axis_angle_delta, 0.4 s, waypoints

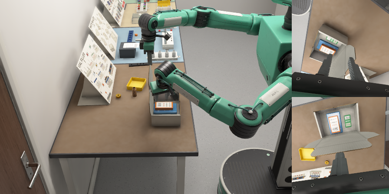R 727 51 323, 1 -1 -100, 2 100 -1, 0. L 672 231 232, 10 -39 -91, 95 32 -3, 40. Base. Camera 657 1409 1075, 6 -81 -58, -100 -4 -5

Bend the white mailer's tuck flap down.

right position: 0.1 -0.2 -0.2; rotation: -0.25 -0.96 -0.14 0.2
left position: 5.7 -0.6 0.1; rotation: -0.06 -0.06 -1.00 20.0
base: 0.0 0.0 0.0
